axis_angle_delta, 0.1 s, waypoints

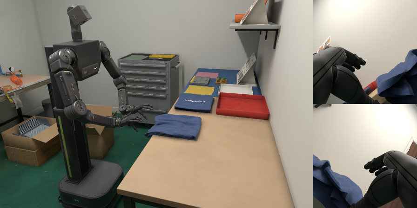R 486 -76 825, 89 1 -45, 45 0 89, 81, tips 12 -9 104, 18 86 105, 3 88 105, -11 88 103, -23 84 88. L 489 105 830, 88 0 -47, -47 0 -88, 81, tips 12 9 104, 18 -86 105, 3 -87 106, -10 -88 102, -23 -85 87. Base. Camera 1020 -1294 1496, -30 88 -37, 95 31 -2

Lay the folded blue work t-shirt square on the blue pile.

right position: 0.0 0.0 0.0; rotation: -0.13 0.85 0.51 0.8; gripper: 8.0; thumb: 0.1 -0.1 0.0; index: 0.0 0.1 0.0; middle: 0.0 0.0 0.0; ring: 0.0 0.0 0.0; little: -0.1 0.2 -0.1
left position: -0.2 0.1 -0.4; rotation: -0.05 -1.00 -0.03 1.1; gripper: 8.0; thumb: 0.0 0.0 0.0; index: 0.0 -0.1 0.0; middle: 0.0 0.0 0.0; ring: 0.0 0.0 0.0; little: 0.0 -0.2 0.0
base: 0.0 0.0 0.0
